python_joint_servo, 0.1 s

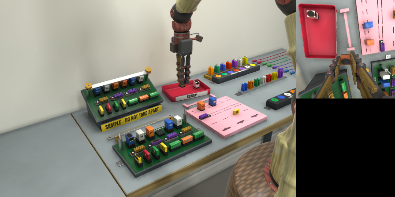R joints 14 26 26 75 0 53 -94, 671 -153 131, -1 0 -100, -99 16 2, 26. Torso joints 258. Base. Camera -160 514 589, 77 -45 -46, -53 -84 -6
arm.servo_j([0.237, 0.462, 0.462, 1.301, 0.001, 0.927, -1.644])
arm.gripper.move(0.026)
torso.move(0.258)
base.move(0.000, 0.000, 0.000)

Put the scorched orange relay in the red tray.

arm.servo_j([0.292, 0.577, 0.414, 1.176, -0.005, 0.975, -1.660])
arm.gripper.move(0.016)
